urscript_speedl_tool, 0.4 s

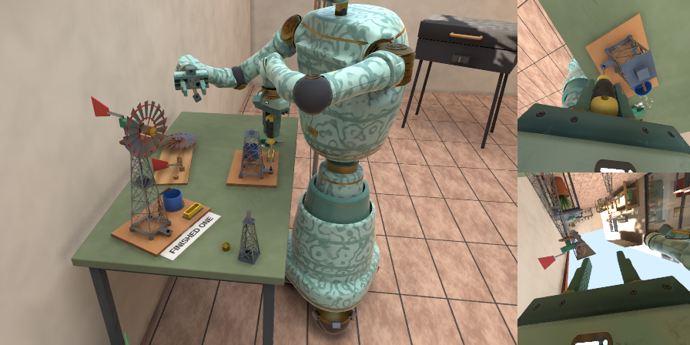R -198 422 1201, 25 7 -97, 97 0 25, 46. L 44 554 1193, 0 100 0, -69 0 72, 33. Base. Camera 729, 0 51 86, 100 0 0

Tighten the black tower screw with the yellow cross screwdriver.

speedl(in_tool([0.000, 0.000, 0.000, 0.00, 0.00, 0.00]), a=5) # right
rq_move(147) # right
speedl(in_tool([0.000, 0.005, 0.000, 0.00, 0.00, 2.02]), a=5) # left
rq_move(202) # left
set_base([0.000, 0.000, 0.000])
